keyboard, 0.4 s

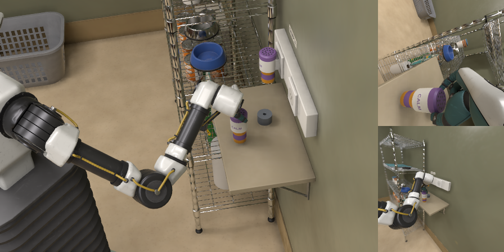R 28 1342 1388, 42 88 23, -45 -2 89, 32, tips 11 13 124, 16 75 125, 6 45 62, -10 43 56, -22 42 51. Base. Camera 1457, -6 70 71, 100 9 0

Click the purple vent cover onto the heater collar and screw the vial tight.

> d1 f1 s2 q30 x15 thumb -1 0 0
